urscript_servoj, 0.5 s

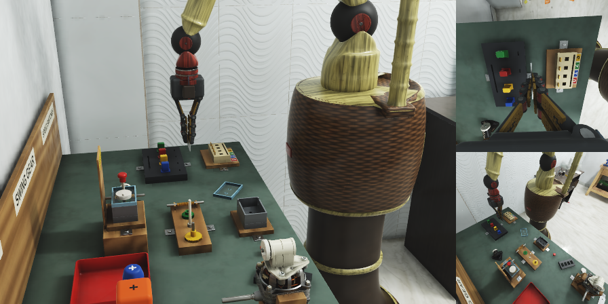R joints 3 15 39 103 1 22 -98, 500 -22 87, 1 1 -100, -100 -7 -1, 2. Torso joints 262. Camera 558 1353 605, -12 -92 -38, -99 13 0
servoj([0.0524, 0.2549, 0.6758, 1.8037, 0.0183, 0.3899, -1.7132])
rq_move(252)
set_torso([0.262])

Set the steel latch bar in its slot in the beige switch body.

servoj([0.1103, 0.1043, 0.7632, 2.0203, 0.0221, 0.2462, -1.7753])
rq_move(255)
